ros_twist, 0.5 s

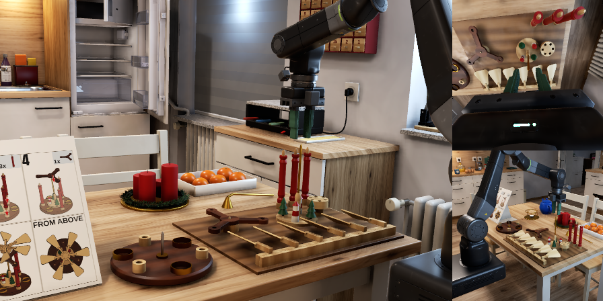R 592 -23 240, 0 0 -100, 0 -100 0, 34. Base. Camera -440 918 449, 81 -56 -18, -56 -83 3

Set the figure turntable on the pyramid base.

twist: {linear: {x: -0.003, y: -0.002, z: -0.017}, angular: {x: 0.01, y: 0.00, z: 0.00}}
gripper: {position: 0.034}
cmd_vel: {linear: {x: 0.000, y: 0.000}, angular: {z: 0.000}}
